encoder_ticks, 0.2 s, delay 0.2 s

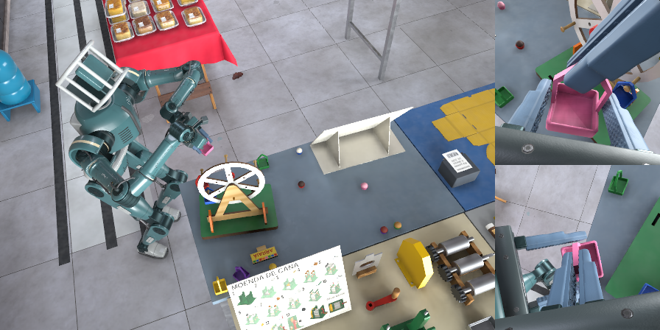R joints 101 39 -74 93 -70 80 1, 494 -73 344, 15 53 -84, 86 -49 -16, 5. L joints 95 17 -81 113 -133 79 64, 489 -68 301, 74 -35 -57, -51 -85 -13, 58. Torso joints 335. Base. Camera 1007 -1119 1631, -19 58 -79, 98 20 -9
3196,2487,1203,3108,1247,2956,2060,5,3131,2246,1121,3336,529,2947,2776,58,335,0,0,2048

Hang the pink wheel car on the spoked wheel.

3196,2487,1203,3108,1247,2956,2060,3,3131,2246,1121,3336,529,2948,2776,48,335,0,0,2048
